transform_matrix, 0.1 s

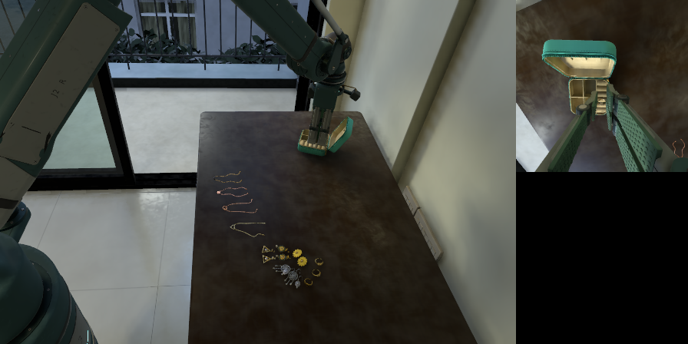R 767 602 67, 0 0 -100, -34 -94 0, 19. Camera 451 -362 806, 9 73 -68, 100 -8 5
matrix: 0.941 -0.339 0.002 0.767 -0.339 -0.941 0.001 0.602 0.001 -0.002 -1.000 0.067; gripper: 0.019

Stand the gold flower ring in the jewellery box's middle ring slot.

matrix: 0.941 -0.339 0.002 0.766 -0.339 -0.941 0.001 0.603 0.001 -0.002 -1.000 0.054; gripper: 0.017
